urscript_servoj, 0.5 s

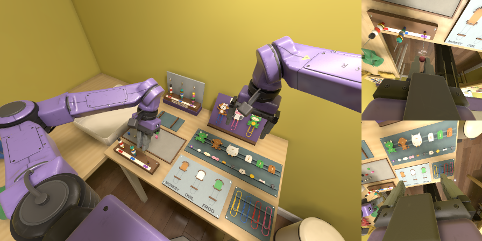R joints 134 1 57 77 113 93 -151, 488 38 286, 0 0 -100, 0 -100 0, 94. L joints 88 83 90 122 54 136 171, 326 340 150, -42 -1 -91, 2 -100 0, 15. Torso joints 770. Base. Camera 118 42 653, 57 36 -74, 53 -85 0
servoj([2.3391, 0.0257, 1.0021, 1.3522, 1.9765, 1.6199, -2.6337]) # right
rq_move(0) # right
servoj([1.5380, 1.4477, 1.5621, 2.1301, 0.9413, 2.3745, 2.9932]) # left
rq_move(214) # left
set_torso([0.770])
set_base([0.000, 0.000, 0.0000])

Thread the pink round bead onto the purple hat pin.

servoj([2.3418, 0.0246, 1.0014, 1.3513, 1.9786, 1.6214, -2.6351]) # right
servoj([1.4215, 1.4662, 1.6449, 2.1519, 0.9392, 2.3375, 3.0159]) # left
rq_move(227) # left
set_torso([0.769])
set_base([0.000, 0.000, 0.0001])
